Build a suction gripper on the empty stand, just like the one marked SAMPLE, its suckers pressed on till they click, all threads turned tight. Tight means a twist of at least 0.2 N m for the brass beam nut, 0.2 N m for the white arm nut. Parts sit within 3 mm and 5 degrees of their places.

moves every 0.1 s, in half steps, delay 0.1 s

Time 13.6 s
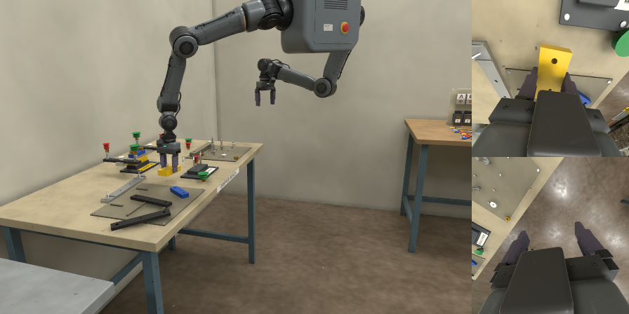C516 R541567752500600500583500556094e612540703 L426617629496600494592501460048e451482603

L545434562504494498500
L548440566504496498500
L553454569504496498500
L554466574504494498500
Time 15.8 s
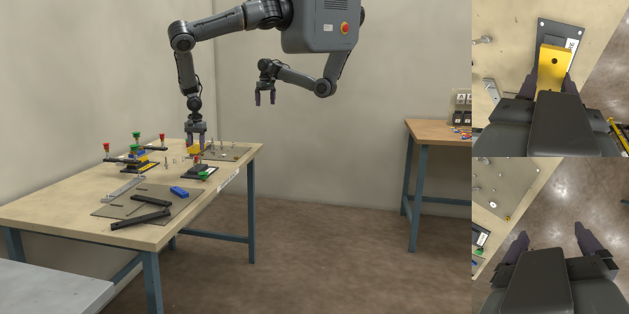C516 R541567752500600500583500556094e612541703 L451606662499600500595501468048e449480612

L499508502
L500508500499502502500
L500508500
L500508500500500500500
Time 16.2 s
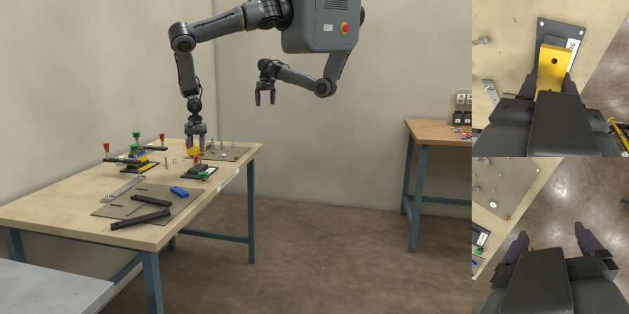C516 R541567752500600500583500556094e612541703 L451608662499600500594501467048e449481614

L498508499
L498508499
L499506502
hold
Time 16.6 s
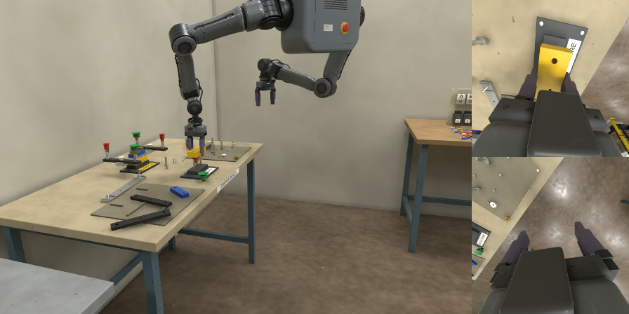C516 R541567752500600500583500556094e612541703 L451610662499600500595501467048e450483615

hold
L500496500
hold
L500508500
L500522500
L500534500
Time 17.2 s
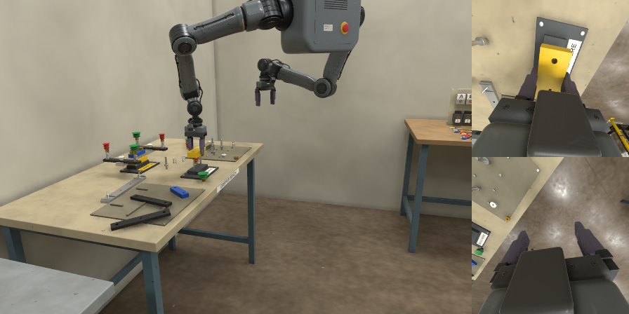C516 R541567752500600500583500556094e612541703 L451612662499600500594501467048e450484616

L498538499
L500540500
L500540500
L500534500
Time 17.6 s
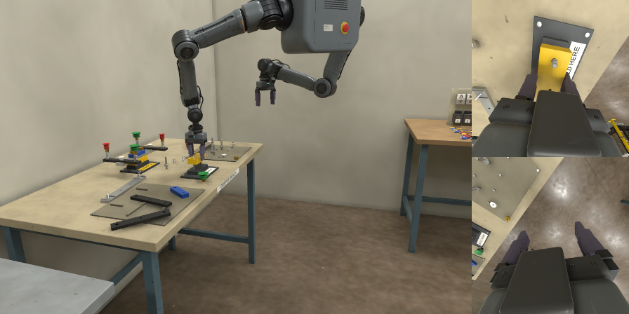C516 R541567752500600500583500556094e612541703 L451621662499600500594501467048e452490620

L497524501
L497512501e503506514
L500502500
L499498502
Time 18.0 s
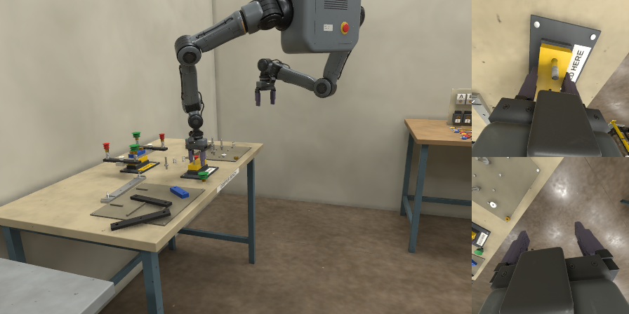C516 R541567752500600500583500556094e612540703 L451626662499600500594501467048e453492622

hold
L500498500500500500511
L500500500
hold
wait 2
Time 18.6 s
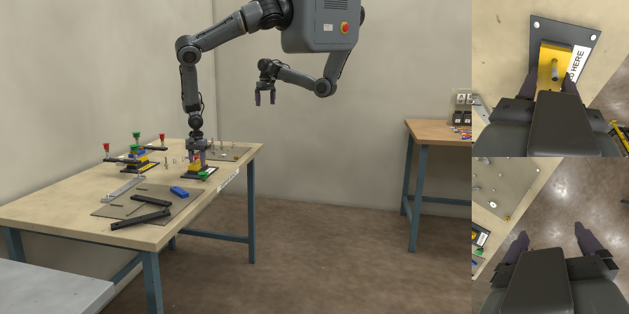C516 R541567752500600500583500556094e612540703 L451626662499600500594501467055e453492622

hold
hold
L498486499
L499464497
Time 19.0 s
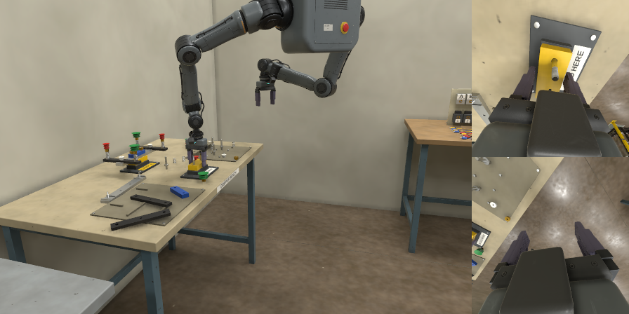C516 R541567752500600500583500556094e612540703 L451625662499600500594501467059e453492622

L488454475
L473458443500498500500
L460462420
L454462414498498499500
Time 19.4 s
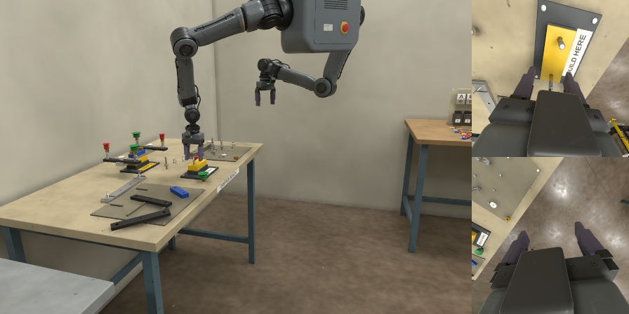C516 R541567752500600500583500556094e612540703 L445615651498600500595502468059e450483610

L447462421499496497500
L439460430
L426460438500498500500
L418460450500498500500
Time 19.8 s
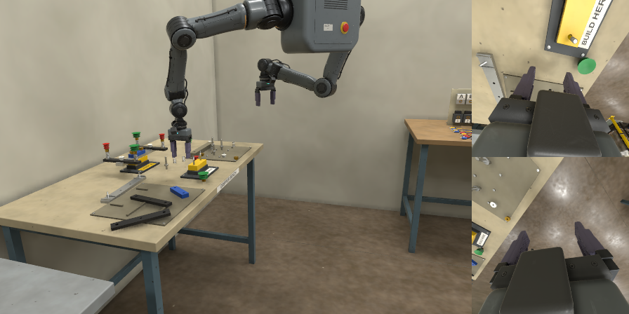C516 R541567752500600500583500556094e612540703 L432607636499600500595500470059e451476597

L415458458500498500500
L414458457500496500500e498480492
L412460458
L411458460500498500500
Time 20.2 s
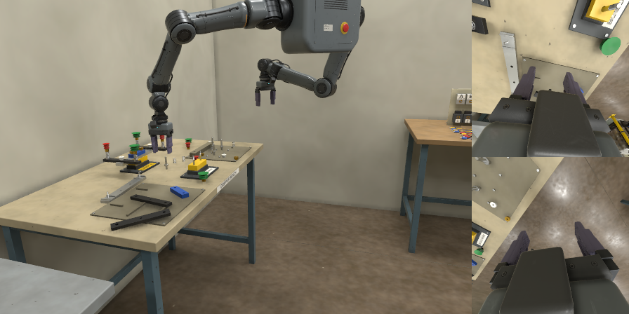C516 R541567752500600500583500556094e612541703 L412598627500600500596501472059e451472594

L414460459
L413460461500498500500
L415460462500496500500
L419462463
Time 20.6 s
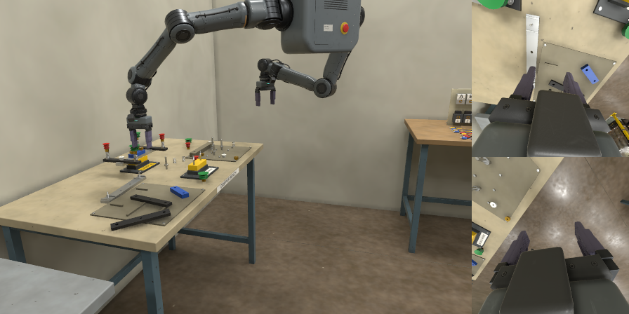C516 R541567752500600500583500556094e612541703 L393588618500600501597500474059e450472599

L429466467497498501500
L441474473
L457482478500498500500
L470486484
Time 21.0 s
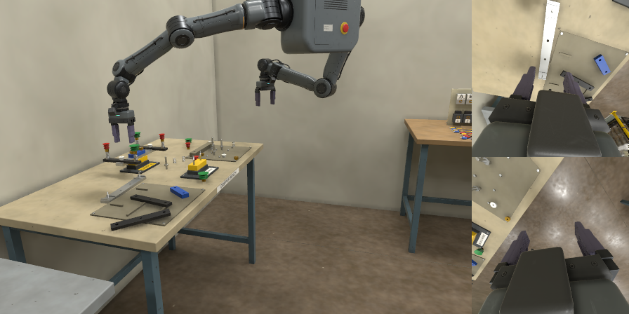C516 R541567752500600500583500556094e612541703 L380582612500600500597500475059e449478610

L482492491
L492498497499500502500
hold
L500500500
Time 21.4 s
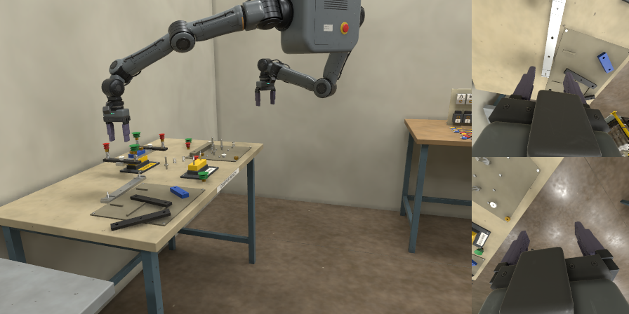C516 R541567752500600500583500556094e612541703 L378581611500600500597500475059e449480613

hold
R500504500 L500504500e498498499
R500512500e500510500 L500512500e498506499
R500522500e500524500 L500522500e500520500
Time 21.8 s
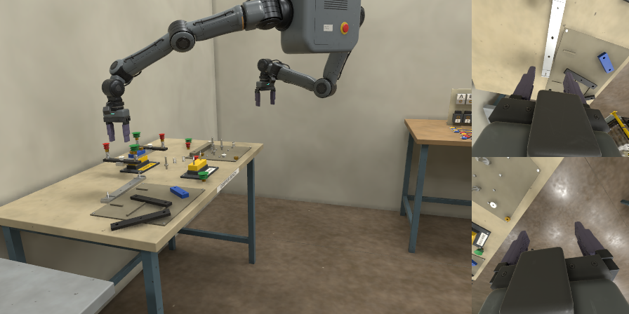C516 R541569752500600500583500556094e612541703 L378582611500600500597500475059e449480613

R500534500e500536500 L500534500e500534500
R500542500e500540500 L500542500e501542503
R500550500e504542498 L500550500e503552507
R500550500e504542498 L500550500e503550507
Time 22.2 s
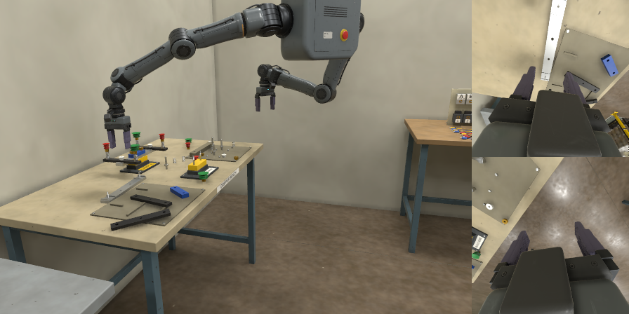C516 R541578752500600500583500556094e612550703 L378592611500600500597500475059e449490614

R500544500e501540498 L500544500e501544503
R500536500e500540500 L498536499e498536499
R500536500e500540500 L498538499e499536497
R500540500e500540500 L500540500e500540500
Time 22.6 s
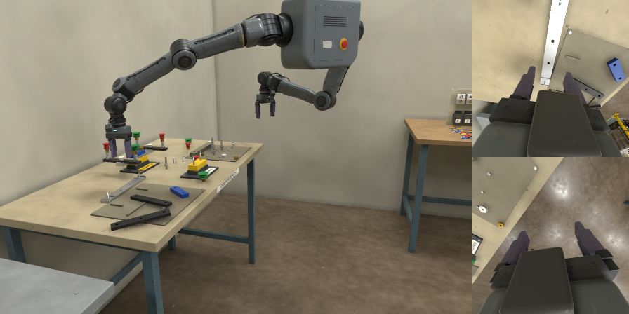C516 R541587752500600500583500556094e612559703 L377601611500600500597500476059e449499614

R500540500e500540500 L502538501e500540500
R500540500e500540500 L500538500e500538500
R500540500e500540500 L498540499e500540500
R500540500e500540500 L500542500e500542500
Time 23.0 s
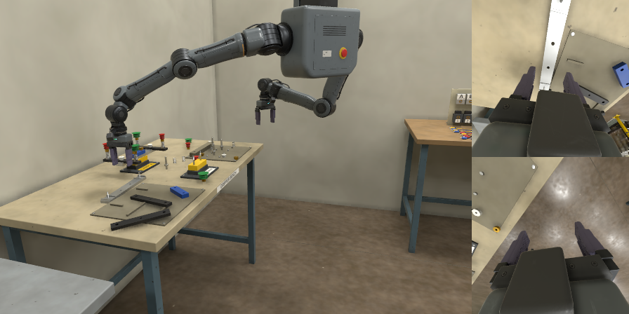C516 R541596752500600500583500556094e612567703 L378610611500600500597500475059e449508614

R500540500e500540500 L500542500e500540500
R500538500e500540500 L500538500e500538500
R500538500e500540500 L500538500e500538500
R500538500e500540500 L500538500e500538500
